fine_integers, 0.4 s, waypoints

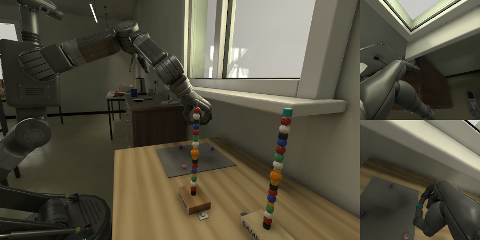R 419 -642 151, 9 11 -99, 79 -61 0, 2, tips 18 33 106, 19 58 108, 7 44 66, -10 41 60, -21 40 54. L 496 -86 362, 0 0 -100, -100 0 0, 96, tips 15 12 123, 21 -106 124, 4 -106 125, -13 -107 122, -28 -104 102. Camera -2 -1010 315, 65 72 -25, 74 -67 2
41934,-64195,15084,-27536,-13604,-1994,249,1770,3336,10629,1864,5776,10835,668,4395,6639,-952,4104,5973,-2141,4038,5420,49631,-8600,36249,22213,-22212,-43,9600,1507,1197,12309,2108,-10567,12423,399,-10621,12529,-1252,-10687,12155,-2814,-10439,10221

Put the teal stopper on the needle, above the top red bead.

32429,-72524,24044,-27371,-13840,-1973,15,1840,3559,10438,1940,5309,10612,666,4396,6629,-957,4117,5960,-2120,4038,5409,49648,-8599,36246,22216,-22210,-22,9600,1507,1197,12309,2108,-10567,12423,399,-10621,12529,-1252,-10688,12155,-2814,-10439,10221
